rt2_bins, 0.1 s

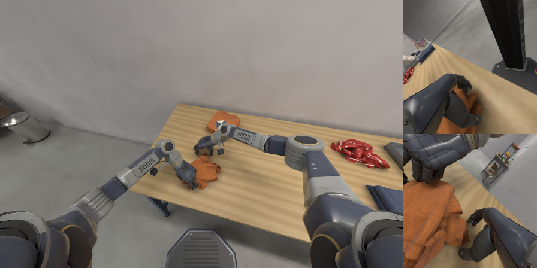R 551 -17 853, 0 0 -100, 16 99 0, 62, tips 15 9 124, 24 86 125, 6 86 125, -10 40 66, -22 39 59. L 377 74 851, 0 0 -100, 58 82 0, 62, tips 15 -8 125, 23 -85 125, 6 -85 125, -10 -40 66, -21 -39 60. Base. Head 0 49. Camera 113 0 1534, 66 0 -75, 0 -100 0

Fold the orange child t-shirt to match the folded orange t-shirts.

0 128 128 126 128 128 128 90 128 128 128 128 128 128 128 128 128 128 128 128 128 128 128 127 128 126 128 128 128 90 128 128 128 128 128 128 128 128 128 128 128 128 128 128 128 128 128 128 128 128
